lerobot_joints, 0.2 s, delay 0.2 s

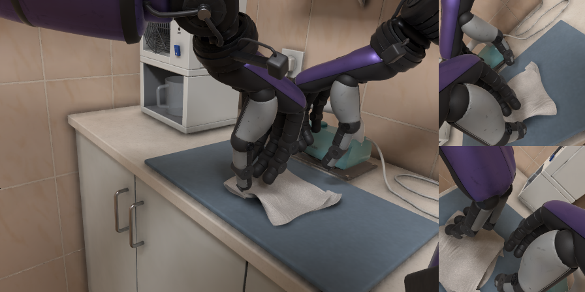R joints -41 141 25 87 -18 28 126, 893 -412 927, 8 1 -100, 68 73 6, 56, tips 27 41 218, 37 123 220, 7 123 219, -21 124 213, -48 127 191. L joints 104 -8 -93 75 -114 64 -134, 772 -294 918, 9 8 -99, -74 67 -1, 30, tips 26 -54 218, 37 -110 219, 7 -110 219, -22 -111 212, -49 -114 191. Torso joints 341. Camera 169 -255 1204, 93 5 -37, 8 -99 7
{"right_j1.pos": -41.4, "right_j2.pos": 140.8, "right_j3.pos": 25.4, "right_j4.pos": 86.9, "right_j5.pos": -18.4, "right_j6.pos": 28.3, "right_j7.pos": 126.4, "right_grip.pos": 33, "right_thumb_x.pos": 26.7, "right_thumb_y.pos": 40.8, "right_thumb_z.pos": 218.0, "right_index_x.pos": 36.8, "right_index_y.pos": 122.8, "right_index_z.pos": 219.8, "right_middle_x.pos": 7.1, "right_middle_y.pos": 122.6, "right_middle_z.pos": 219.2, "right_ring_x.pos": -21.4, "right_ring_y.pos": 123.9, "right_ring_z.pos": 213.0, "right_little_x.pos": -48.3, "right_little_y.pos": 127.4, "right_little_z.pos": 191.2, "left_j1.pos": 103.8, "left_j2.pos": -7.5, "left_j3.pos": -93.4, "left_j4.pos": 75.0, "left_j5.pos": -113.6, "left_j6.pos": 64.2, "left_j7.pos": -134.4, "left_grip.pos": 18, "left_thumb_x.pos": 26.4, "left_thumb_y.pos": -53.9, "left_thumb_z.pos": 218.0, "left_index_x.pos": 36.6, "left_index_y.pos": -109.8, "left_index_z.pos": 219.4, "left_middle_x.pos": 7.0, "left_middle_y.pos": -109.9, "left_middle_z.pos": 219.5, "left_ring_x.pos": -21.7, "left_ring_y.pos": -110.8, "left_ring_z.pos": 212.4, "left_little_x.pos": -48.5, "left_little_y.pos": -114.1, "left_little_z.pos": 191.4, "t1.pos": 340.8}

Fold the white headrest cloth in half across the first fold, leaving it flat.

{"right_j1.pos": -41.5, "right_j2.pos": 141.3, "right_j3.pos": 25.2, "right_j4.pos": 86.6, "right_j5.pos": -18.3, "right_j6.pos": 28.7, "right_j7.pos": 126.7, "right_grip.pos": 33, "right_thumb_x.pos": 26.6, "right_thumb_y.pos": 41.3, "right_thumb_z.pos": 217.5, "right_index_x.pos": 36.9, "right_index_y.pos": 123.4, "right_index_z.pos": 219.0, "right_middle_x.pos": 7.1, "right_middle_y.pos": 123.2, "right_middle_z.pos": 219.3, "right_ring_x.pos": -21.4, "right_ring_y.pos": 123.8, "right_ring_z.pos": 213.1, "right_little_x.pos": -48.2, "right_little_y.pos": 127.3, "right_little_z.pos": 191.2, "left_j1.pos": 103.8, "left_j2.pos": -8.4, "left_j3.pos": -93.8, "left_j4.pos": 73.8, "left_j5.pos": -113.8, "left_j6.pos": 64.2, "left_j7.pos": -134.7, "left_grip.pos": 18, "left_thumb_x.pos": 26.3, "left_thumb_y.pos": -53.6, "left_thumb_z.pos": 218.3, "left_index_x.pos": 36.5, "left_index_y.pos": -109.6, "left_index_z.pos": 219.6, "left_middle_x.pos": 7.0, "left_middle_y.pos": -110.1, "left_middle_z.pos": 219.6, "left_ring_x.pos": -21.7, "left_ring_y.pos": -110.6, "left_ring_z.pos": 212.3, "left_little_x.pos": -48.4, "left_little_y.pos": -114.0, "left_little_z.pos": 191.4, "t1.pos": 341.0}
